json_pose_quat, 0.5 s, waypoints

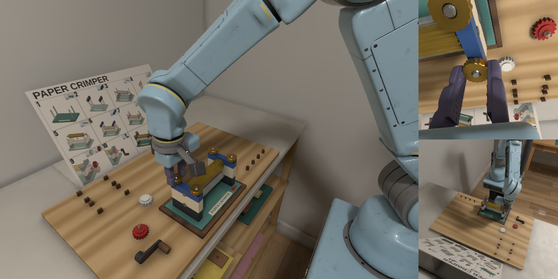R 499 211 932, 0 0 -100, -1 100 0, 25. Camera 207 479 1277, 50 -69 -52, -81 -59 2
{"arm": {"position": [0.499, 0.211, 0.932], "rotation": [0.001, -0.003, 1.000, -0.001], "gripper": 0.025}}

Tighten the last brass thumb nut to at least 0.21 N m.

{"arm": {"position": [0.511, 0.203, 0.931], "rotation": [0.002, 0.546, 0.838, 0.002], "gripper": 0.000}}
